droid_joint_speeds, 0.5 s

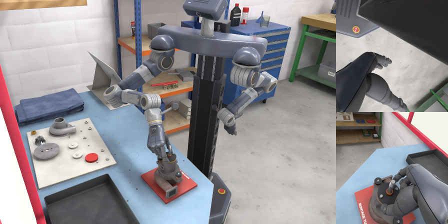R joints 33 59 -80 103 47 -65 58, 479 22 148, -12 41 -91, 97 26 -2, 35, tips 16 12 124, 15 79 125, 6 45 63, -10 43 56, -22 42 51. L joints -17 -63 -17 120 0 -103 0, -147 185 9, -91 39 -14, -2 29 96, 96, tips 15 12 123, 21 -106 124, 4 -106 125, -13 -107 122, -28 -104 102. Torso joints 535. Base. Camera 1289 372 869, -79 -35 -50, -42 91 3

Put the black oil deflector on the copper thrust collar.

[0.00, 0.00, 0.00, 0.00, 0.00, 0.00, 0.00, 0.59, 0.001, -0.036, 0.004, -0.002, 0.037, 0.005, 0.000, 0.000, 0.000, 0.000, -0.001, 0.002, 0.000, 0.000, 0.000, 0.00, 0.00, 0.00, 0.00, 0.00, 0.00, 0.00, 0.00, 0.000, 0.000, 0.000, 0.000, 0.000, 0.000, 0.000, 0.000, 0.000, 0.000, 0.000, 0.000, 0.000, 0.000, 0.000, 0.000, 0.000, 0.000, 0.000]
